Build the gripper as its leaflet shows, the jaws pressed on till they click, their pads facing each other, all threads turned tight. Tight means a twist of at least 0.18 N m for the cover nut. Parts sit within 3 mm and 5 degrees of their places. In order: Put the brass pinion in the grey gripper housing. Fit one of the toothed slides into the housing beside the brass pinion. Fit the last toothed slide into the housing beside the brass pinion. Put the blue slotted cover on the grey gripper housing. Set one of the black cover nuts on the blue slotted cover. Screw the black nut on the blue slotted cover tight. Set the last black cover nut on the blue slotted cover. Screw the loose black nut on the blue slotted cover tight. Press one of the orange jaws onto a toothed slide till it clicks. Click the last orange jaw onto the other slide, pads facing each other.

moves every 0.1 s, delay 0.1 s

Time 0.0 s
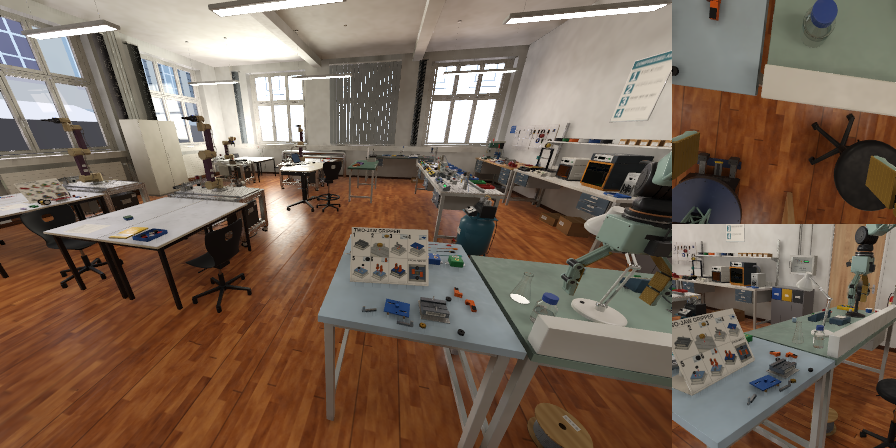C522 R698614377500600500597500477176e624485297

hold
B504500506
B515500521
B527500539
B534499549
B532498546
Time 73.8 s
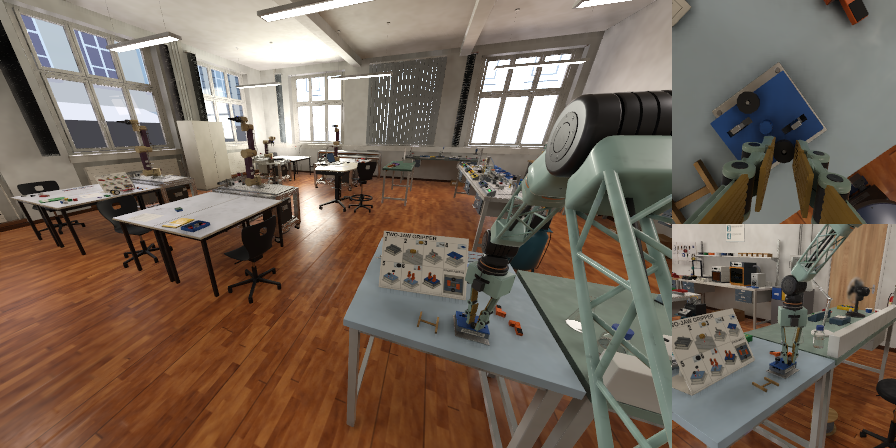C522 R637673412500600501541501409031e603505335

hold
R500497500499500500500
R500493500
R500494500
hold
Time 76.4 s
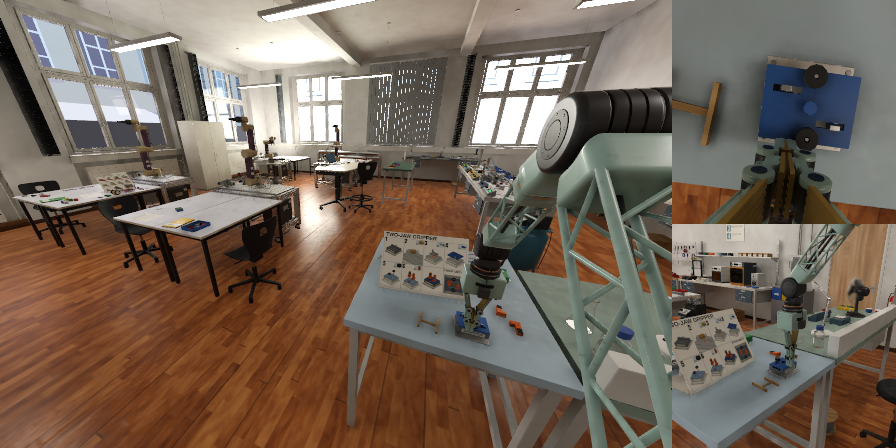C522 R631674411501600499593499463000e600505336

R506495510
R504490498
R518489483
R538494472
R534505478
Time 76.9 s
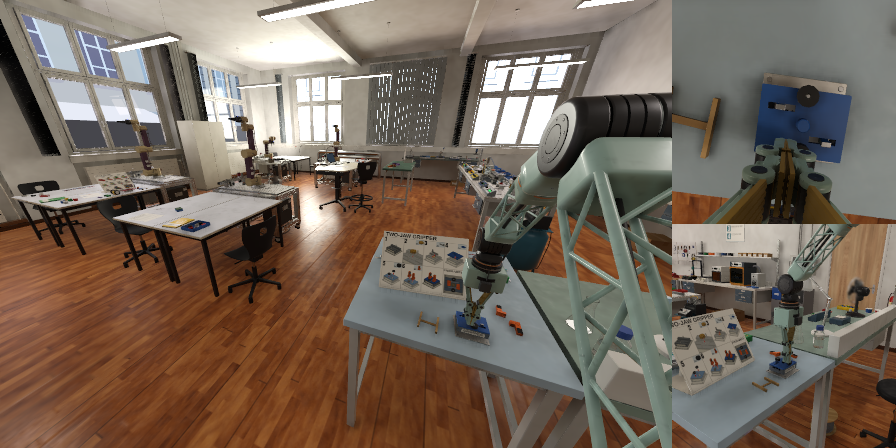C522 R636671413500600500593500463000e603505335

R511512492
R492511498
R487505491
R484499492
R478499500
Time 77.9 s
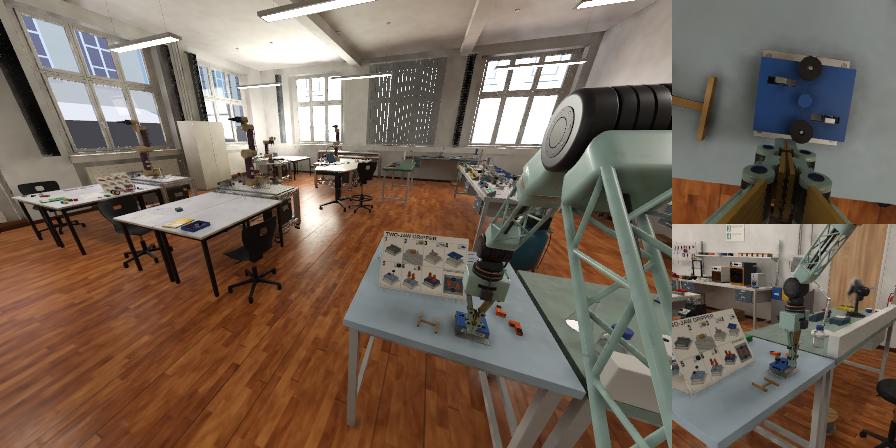C522 R631675410500600499593499462000e600505336

R509499520
R506495510
R504489498
R517489484
R538494472
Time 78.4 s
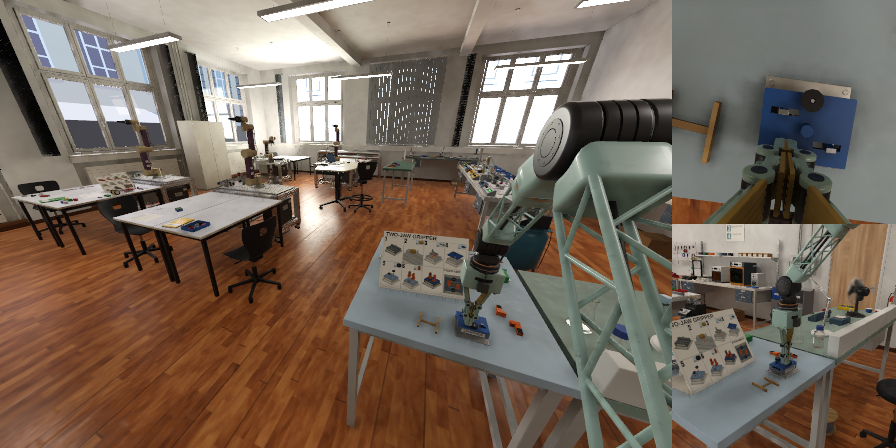C522 R633673415499600499593500463000e601506337

R534505478
R511512492
R492511498
R486506491
R483499491
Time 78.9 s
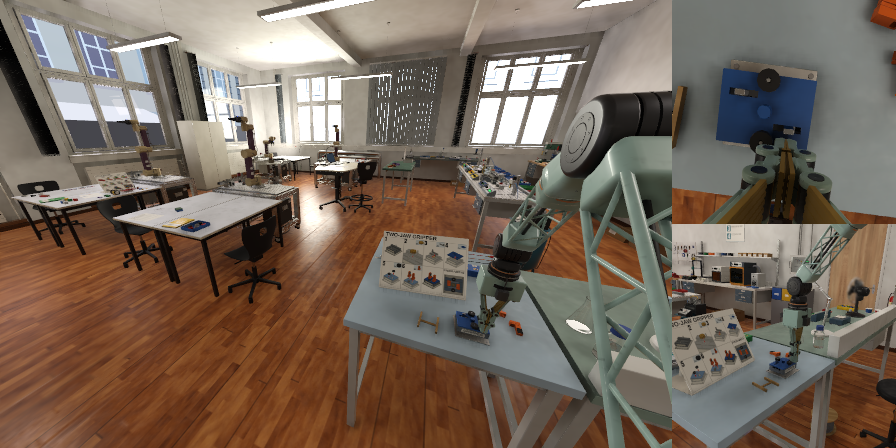C522 R642675407499600500593501463000e608505333

R478499500
R476500509
R476500513
R486500517
R498500523
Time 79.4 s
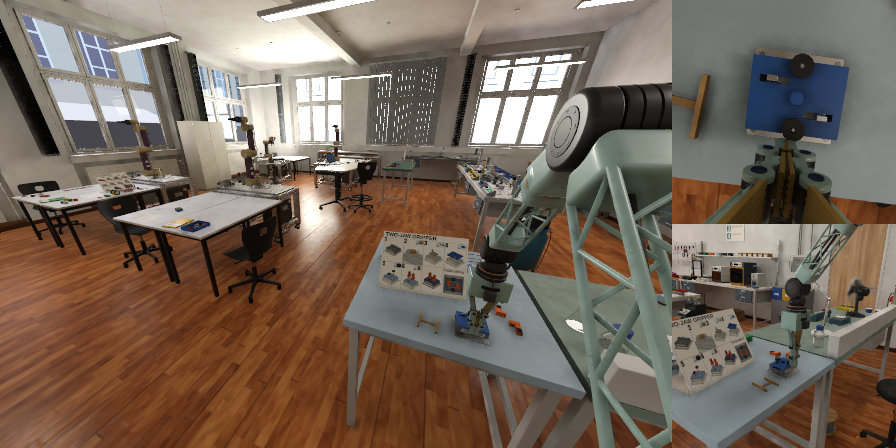C522 R632675407500600499593499462000e601503334

R507500524
R509500520
R503500513
R498501507
R492501493
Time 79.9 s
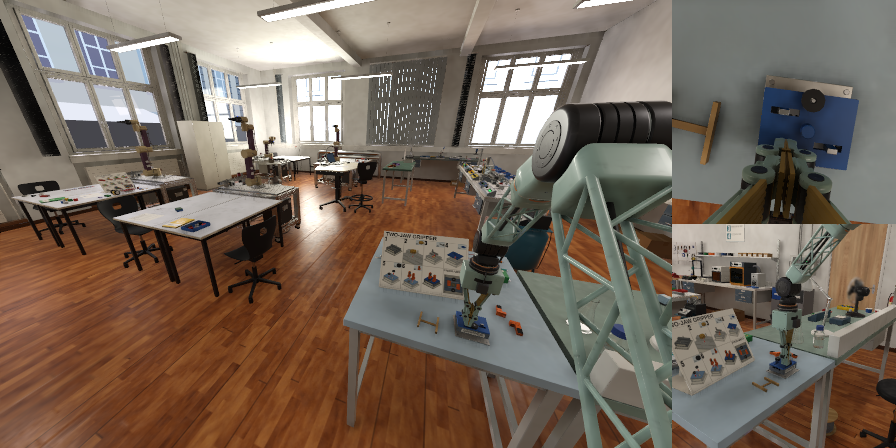C522 R633675416500600499593500462000e601508338

R490500479
R495499480
R503499493
R509501509
R511501519
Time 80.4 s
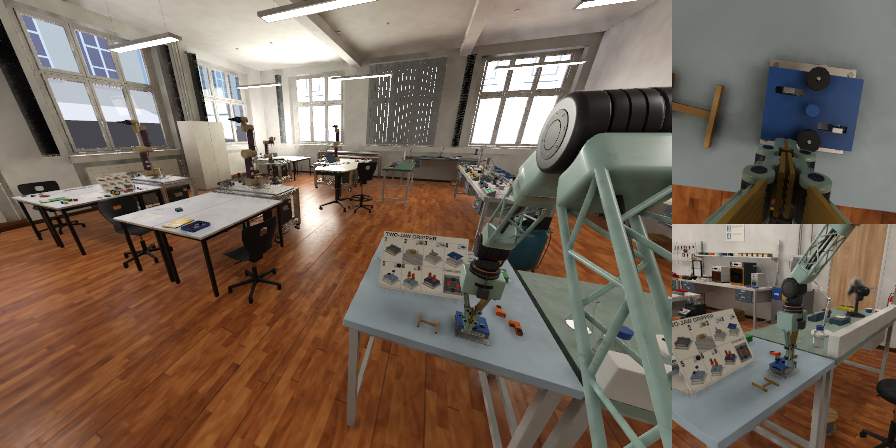C522 R630675411500600501593500463000e600504335

R510500518
R506500509
hold
hold
hold
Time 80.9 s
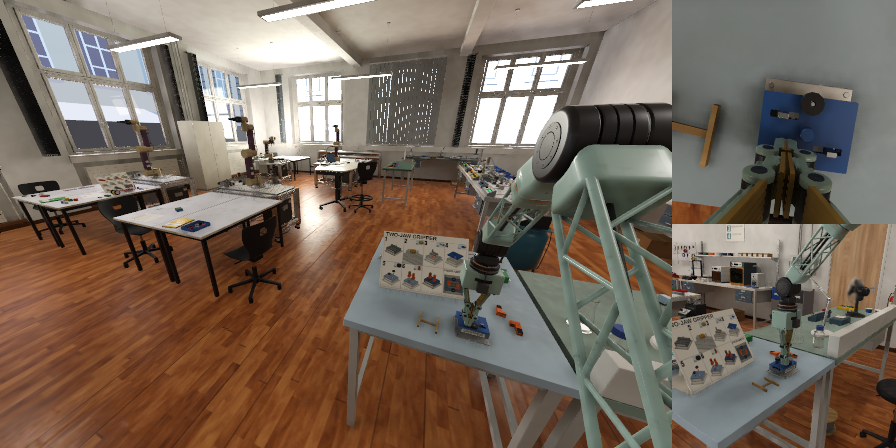C522 R633675417499600500593501462000e602508338

R498500500
R494500498
R490500488
R490500478
R497499483
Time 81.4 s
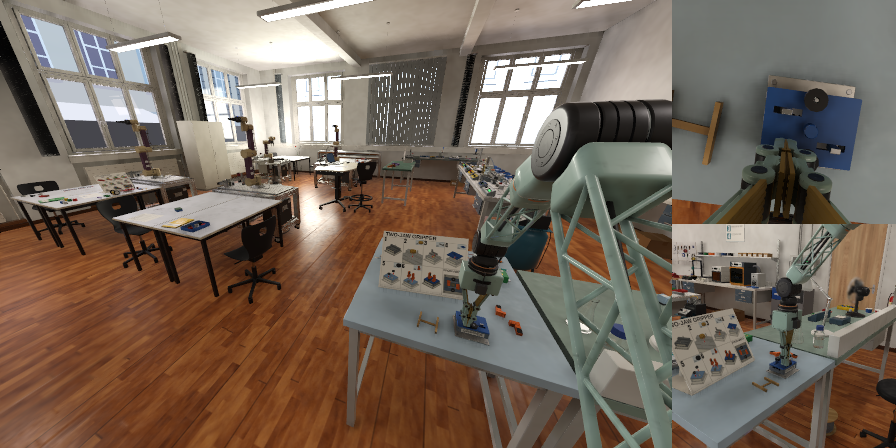C522 R630675414500600500593500463000e600505336

R505499498
R510501513
R511501520
R509501516
hold
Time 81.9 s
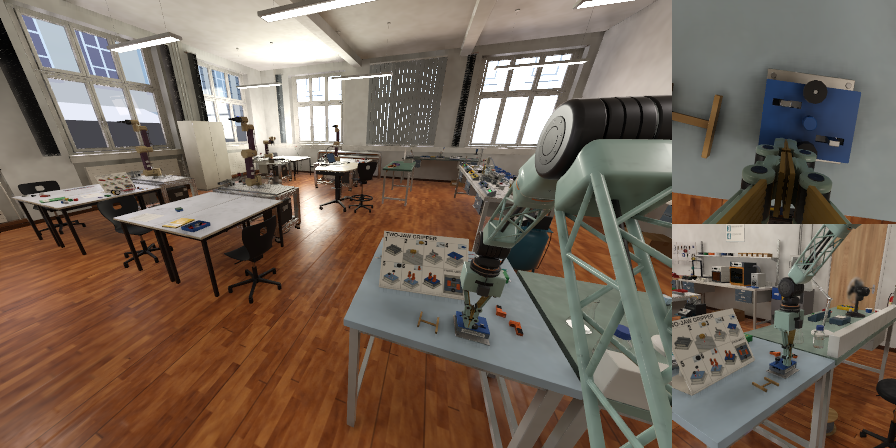C522 R632675415499600500593500463000e602507338

hold
hold
hold
R498501500
R494501498
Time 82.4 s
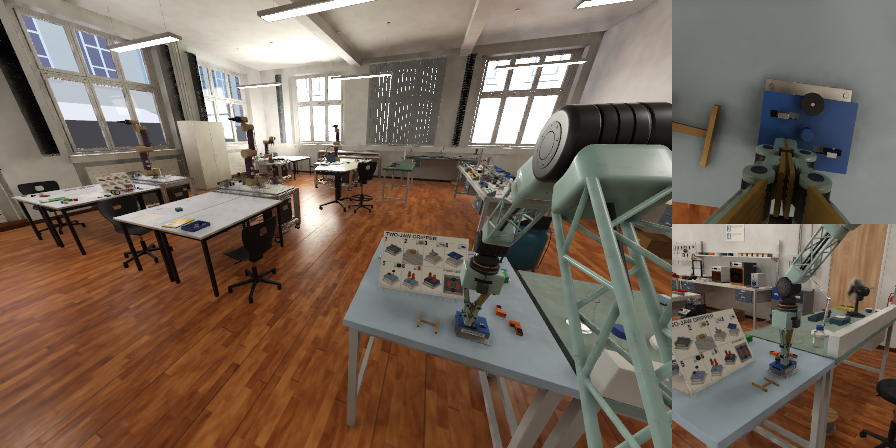C522 R633675417500600500593500462000e602508338

R490501487
R490500478
R497499484
R505499498
R511500512
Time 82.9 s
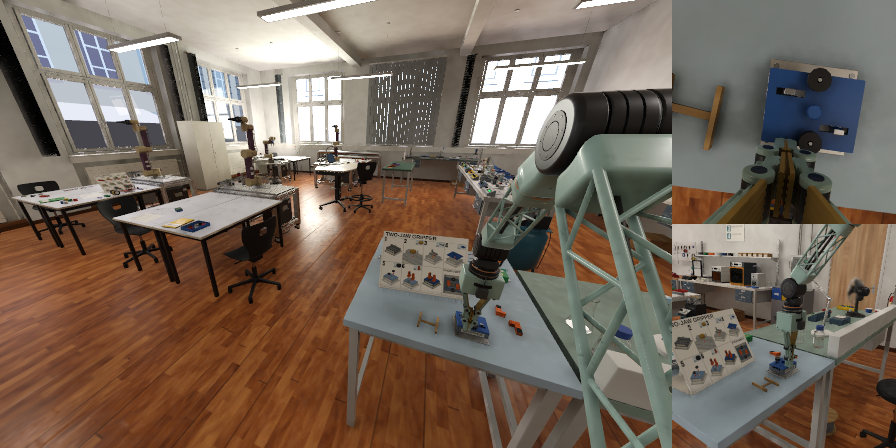C522 R630675411500600501593500463000e600504336

R511500520
R510500516
R505500507
hold
hold
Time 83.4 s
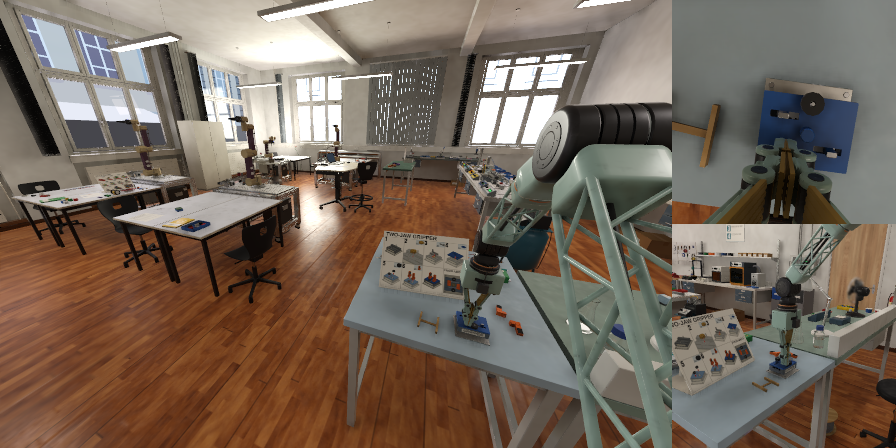C522 R633675417499600500593500462000e602508339

R498500500
R494500498
R490500487
R489500478
R497499484
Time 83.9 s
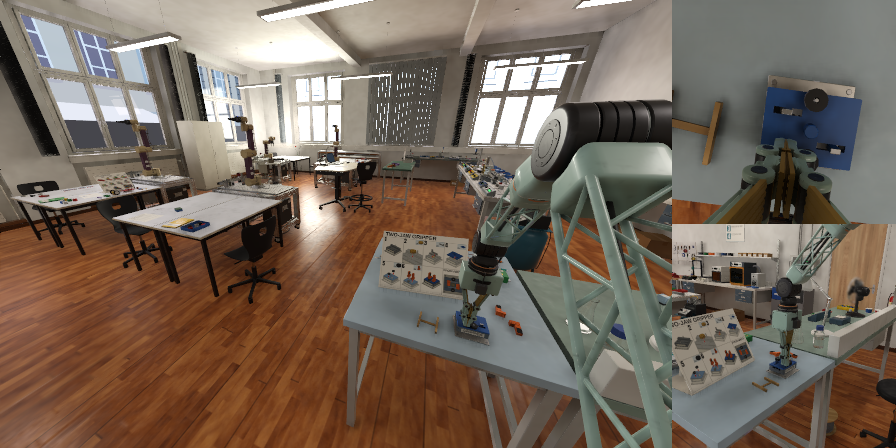C522 R631675415500600500593500462000e601507337

R505500498
R511501512
R511501520
R510500516
R505500507
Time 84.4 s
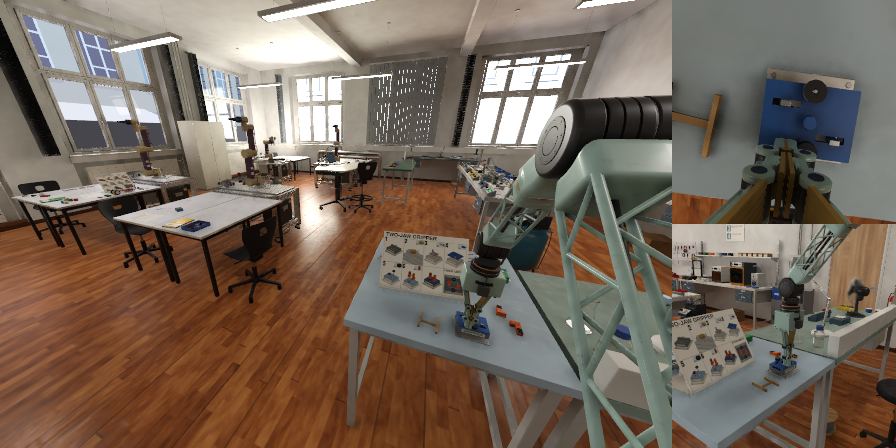C522 R633675416499600499593501462000e602508338

hold
hold
R499494500
R496489499
R496489498
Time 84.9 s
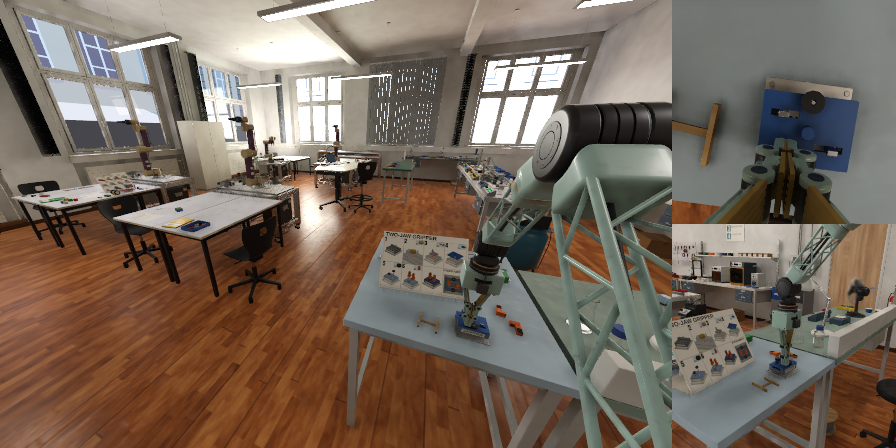C522 R632674416499600500593500462000e601506337

hold
hold
hold
R505499495500500500531
R509499489
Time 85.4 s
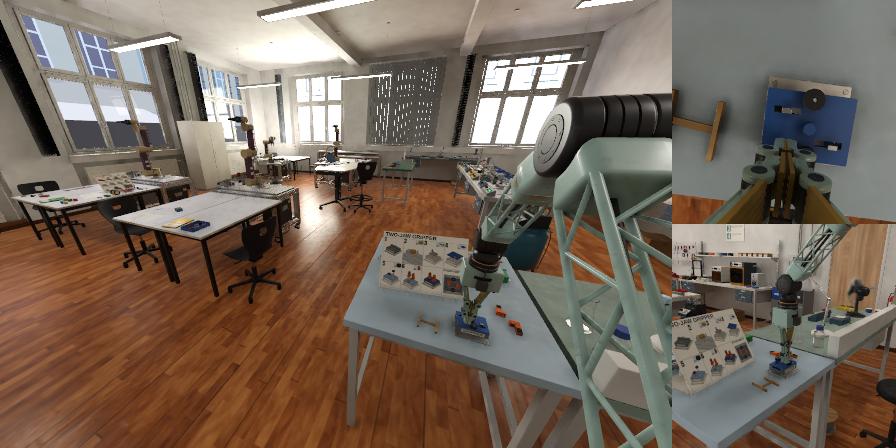C522 R632672416500600500593500463000e601505336

R512498487
R511499488
R506503492
R502506497
R500507500
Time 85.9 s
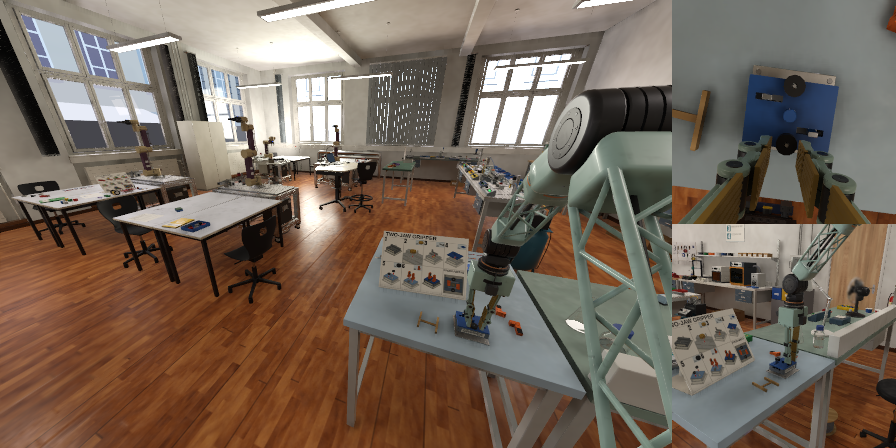C522 R636672411500600501593500463031e603504334

R501506500
R500503500
hold
hold
hold
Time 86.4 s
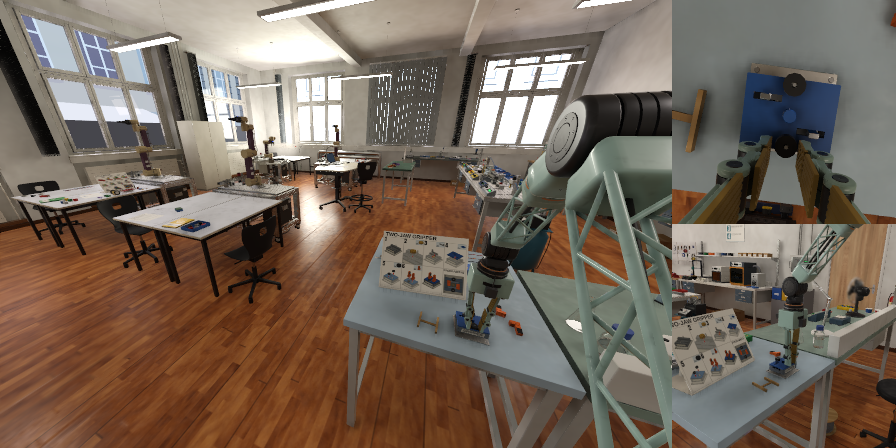C522 R636674411500600500593500463031e604505335

R500500500500500500469
hold
hold
hold
hold
hold
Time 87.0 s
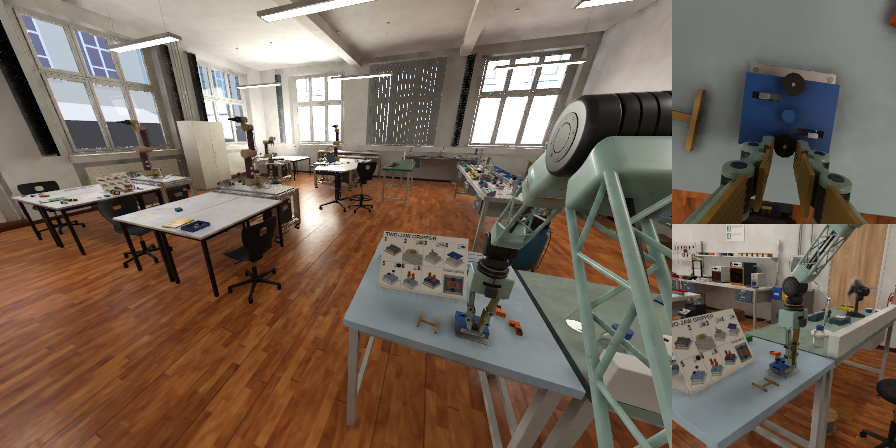C522 R637674411500600500593500462025e604505335

hold
hold
R499500501500511500500
R498500502500523500500
R498500502500528500500
R498500501500527500500
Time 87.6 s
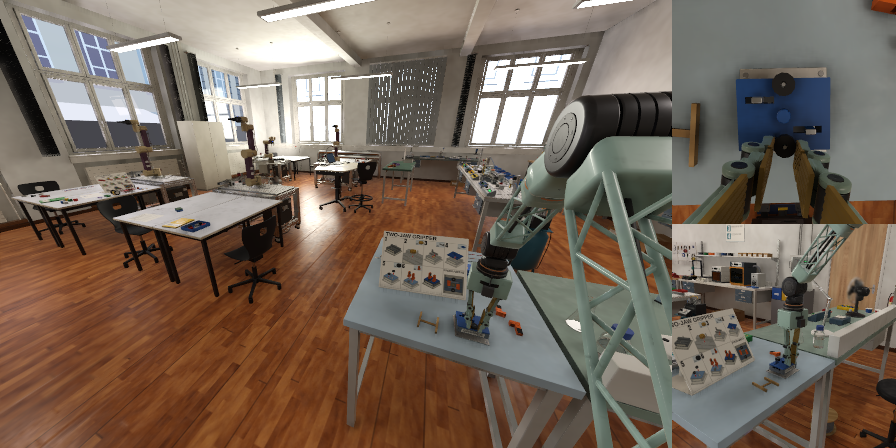C522 R636674411501600500583499444024e603505335

R498500501501524501500
R498500501500521501500
R499500501500514501500
hold
R499500500
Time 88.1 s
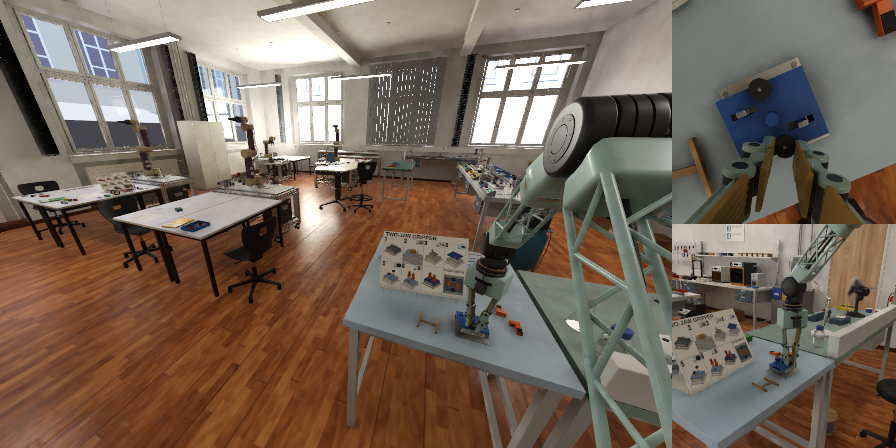C522 R636674411500600499560500420023e603506335

hold
R499500500501501500510
R499500500501501500508
R499500500500501500500
hold
hold
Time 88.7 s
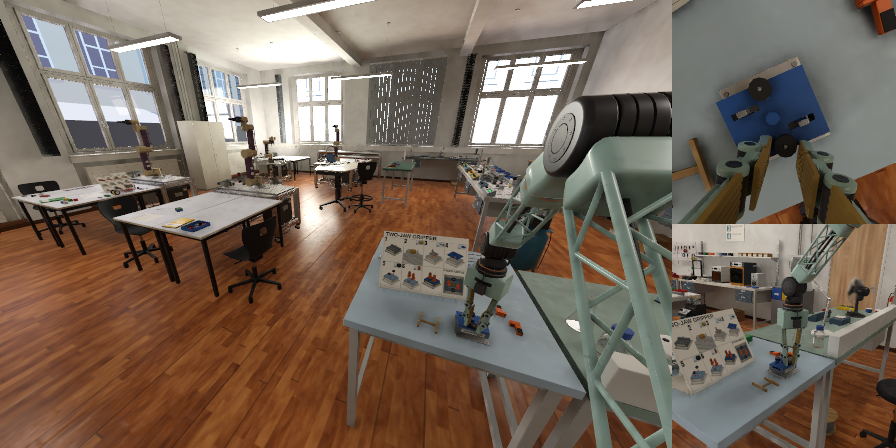C522 R636674411500600500559500419031e603505335

hold
R501492500501501500500
R502484500503504501500
R508479500507512506500
R514483501509521511500
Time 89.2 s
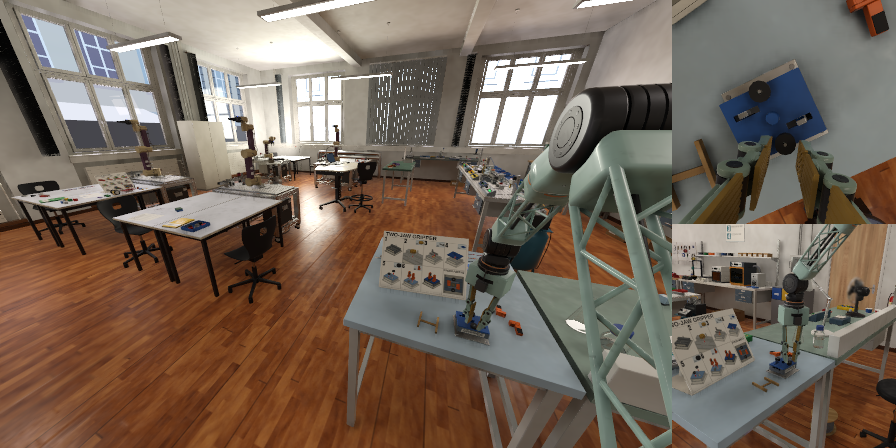C522 R636670411499600503555503417031e603503333

R520490502511528515500
R521496502512532517500
R524500502511534517500
R525500502511534517500
R523500502510534516500
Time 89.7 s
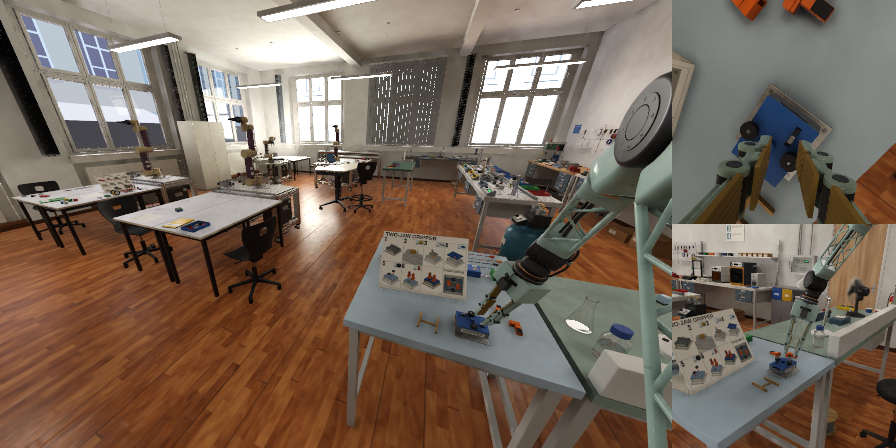C522 R648666412480594529494529404031e620500321

R524500501510534514500
R524500501509533513500
R524500501508532513500
R524500502507532512500
R523500502506532511500
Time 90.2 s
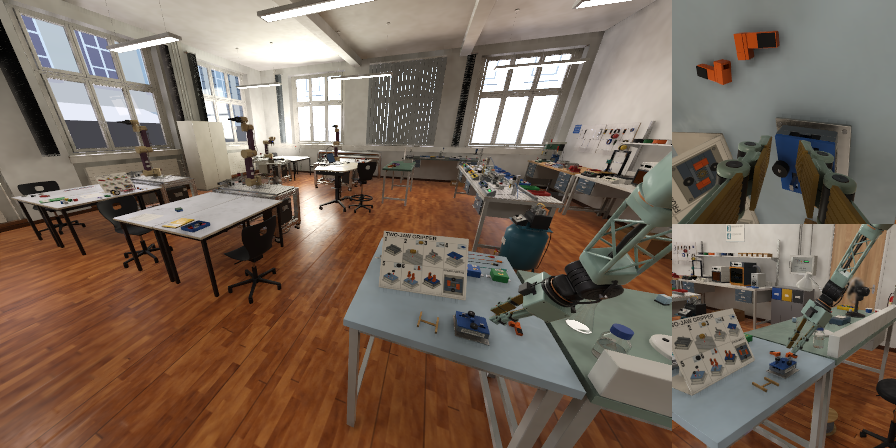C522 R659666413483584552440533427031e628500315

R523501501505531510500
R524500501505530509500
R524500501504530508500
R523500501504530508500
R523500502504530508500
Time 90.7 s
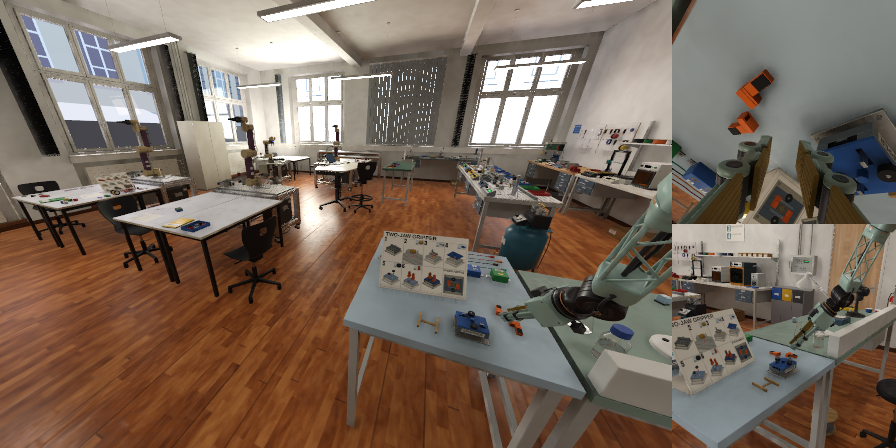C522 R672666414501577564406522474031e631500313

R523500502503529508500
R523499502503528508500
R523500502503528507500
R520504502503525507500
R516511502501521506500
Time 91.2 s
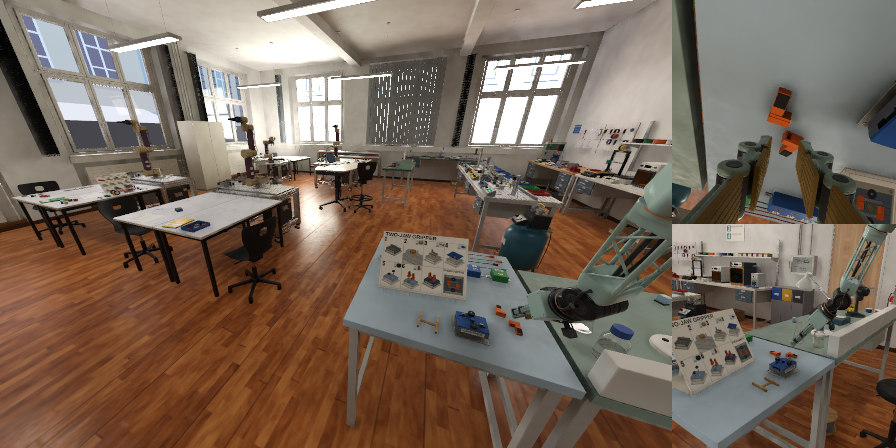C522 R684666414521575563403506525031e629501315

R511521502498513504500
R504529501496505503500
R501525500497501502500
R500515500
R499505500
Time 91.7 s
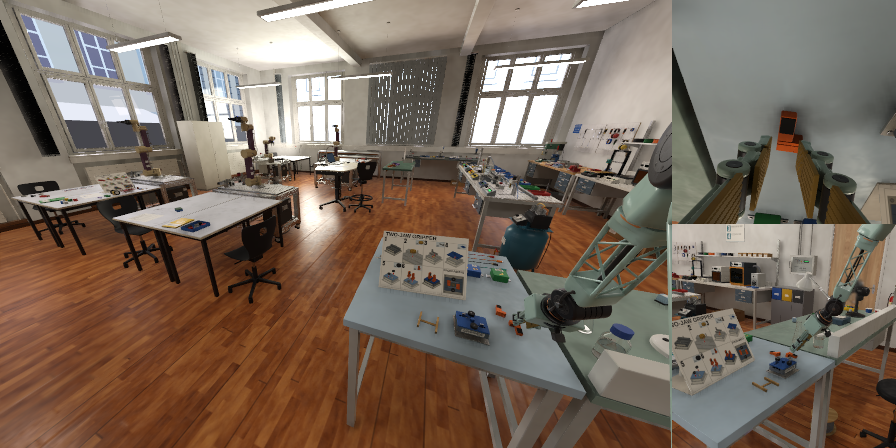C522 R687678414524579557408500540031e631507321

hold
hold
hold
R501509501500500500503
R501516502
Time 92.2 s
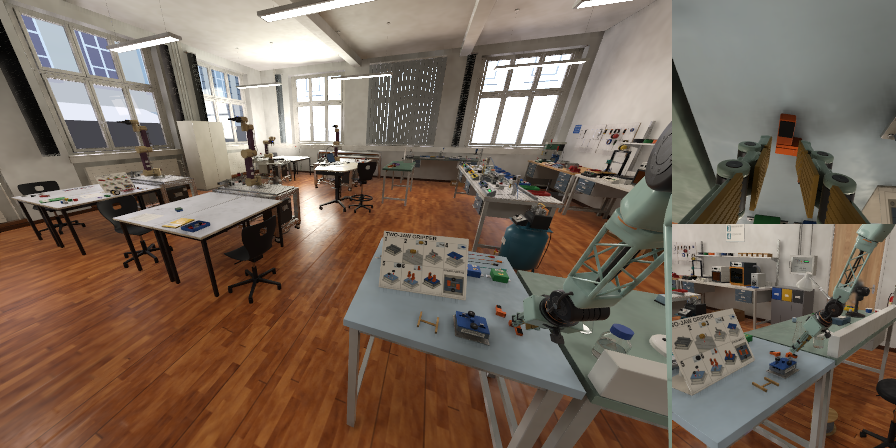C522 R687679415525579557408500540031e632509322

R501519501500501500500
R500513500
R500507500
R500503500
hold
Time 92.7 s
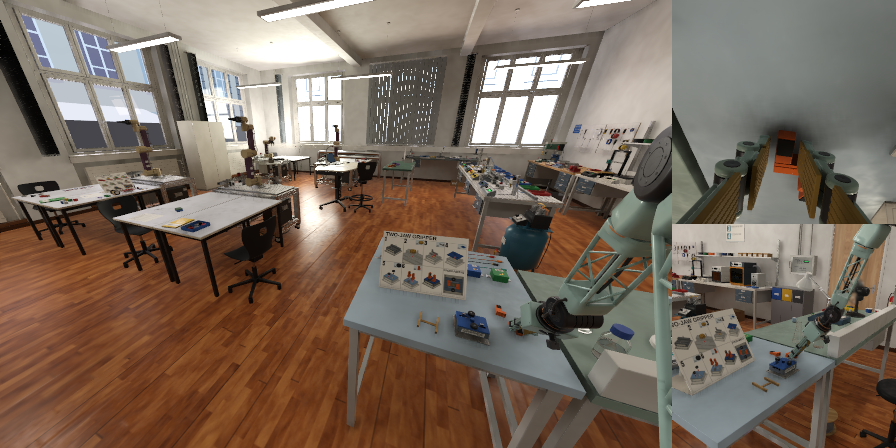C522 R688686415525579556409500541034e634514325

hold
hold
hold
R500500500500500500466
hold
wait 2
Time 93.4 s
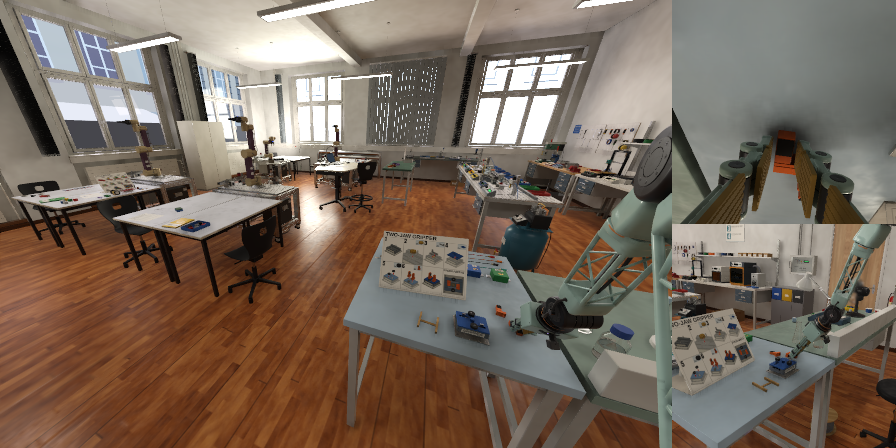C522 R688686415525579556409500541021e634514325

hold
hold
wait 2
R499491500500499499500
R497480501498497498500
R489466501492491493500
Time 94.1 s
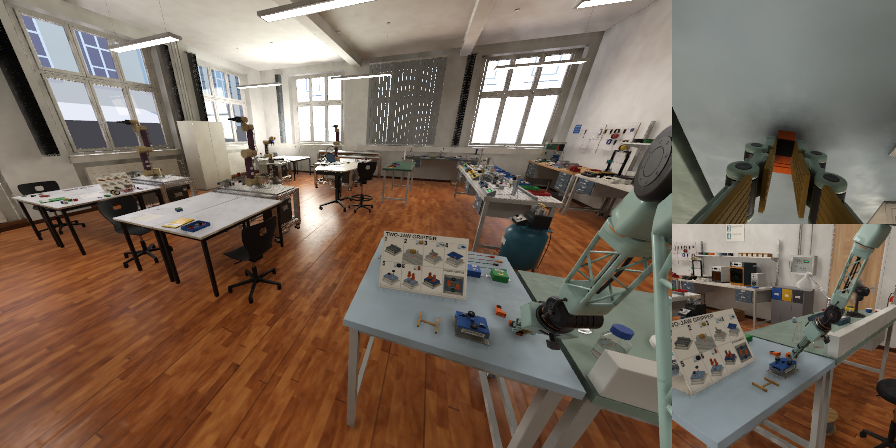C522 R687685415525578557408500540019e633513324

R480459503484484488500
R471454503477479484500
R468455504473477482500
R468466504470475481500
R469480505467475481500
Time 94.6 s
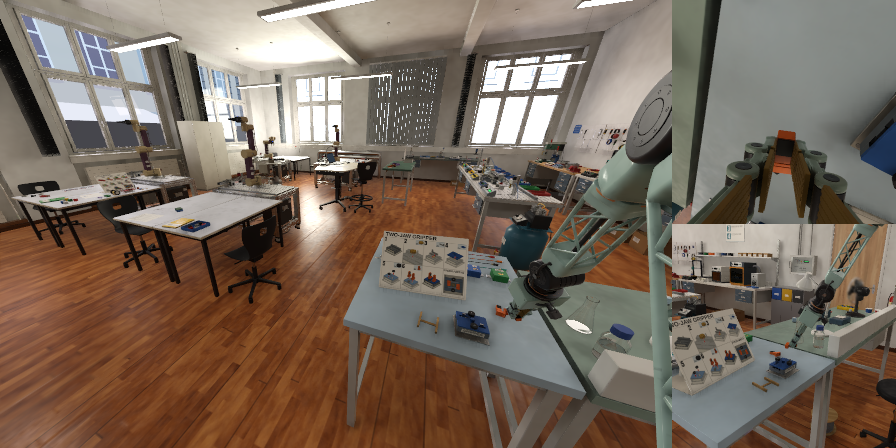C522 R676664416528587541404528507019e615497320

R468493505465476482500
R467497505465477481500
R467499504465478481500
R467500504463478480500
R467501504461480480500
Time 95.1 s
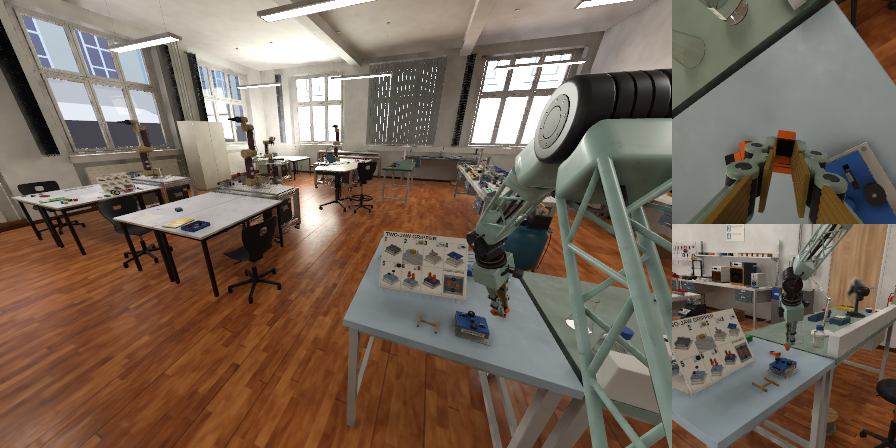C522 R660658418546588504427541445019e593501335

R467500504461482479500
R469500504463485479500
R471500504466488480500
R480503503475493485500
R489506502485497491500
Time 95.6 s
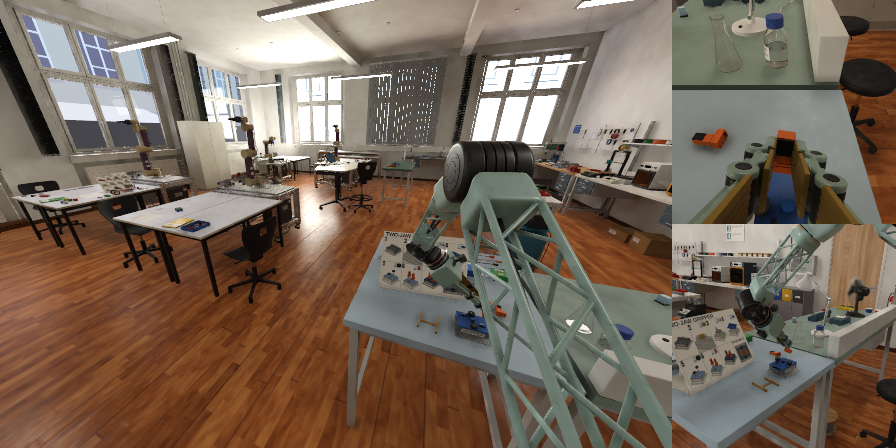C522 R644658420575561473460509409019e571524359

R497509500494499496500
R499512500498499499500
hold
R500504500
hold
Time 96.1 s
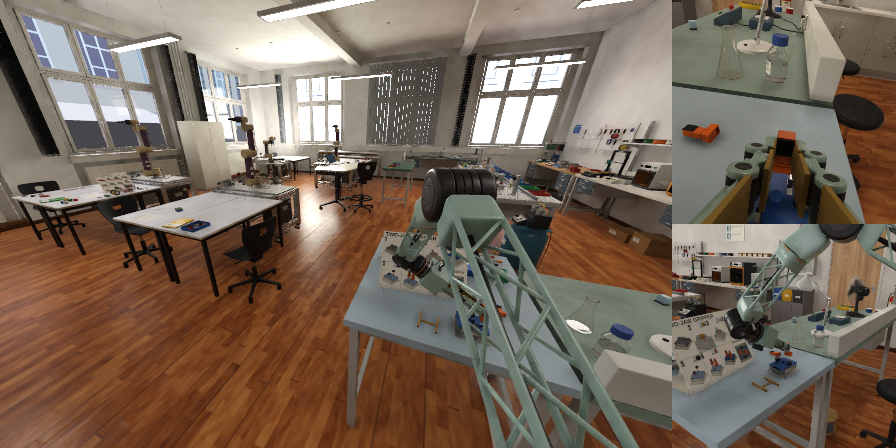C522 R641662420581550468463499407019e566535365

R500500500
hold
R500504500
R500508500
R500509500
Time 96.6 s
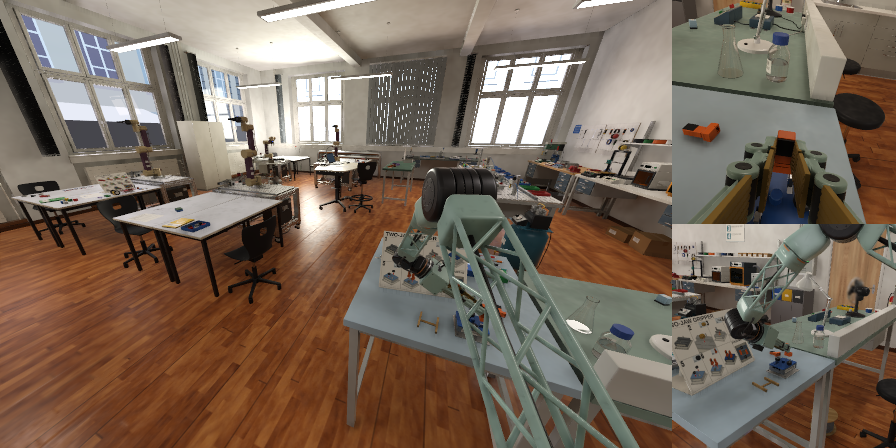C522 R641663420580550468463499407019e567535366

R500508500
R500506500
R500505500
R500505500
R500505500
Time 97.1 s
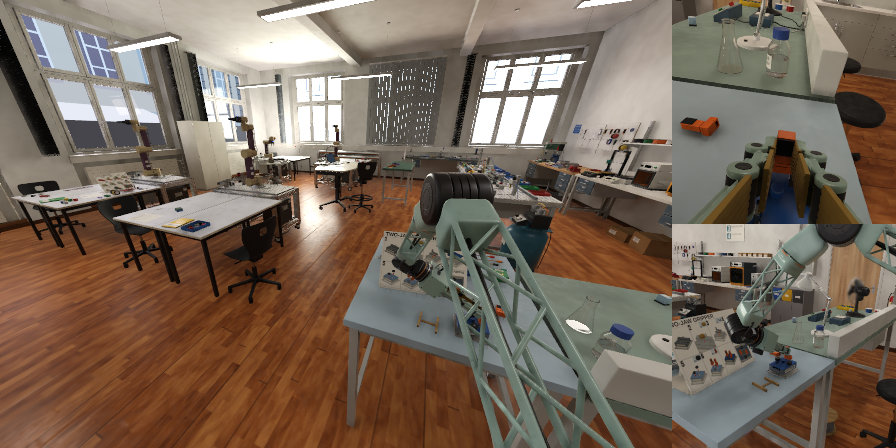C522 R641667420580550468463499407019e567538367

hold
hold
R500498500
R501492500
R501486499
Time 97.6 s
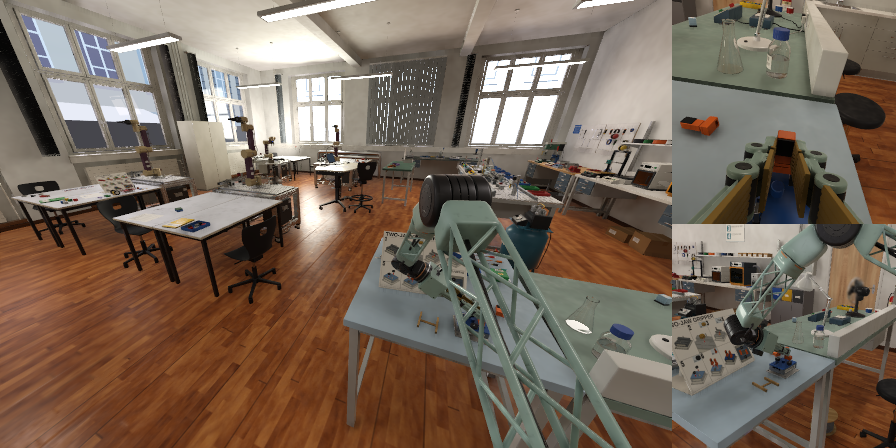C522 R641667420581549468463499407019e566539367

R500486500
R499491500
hold
R500500500
hold
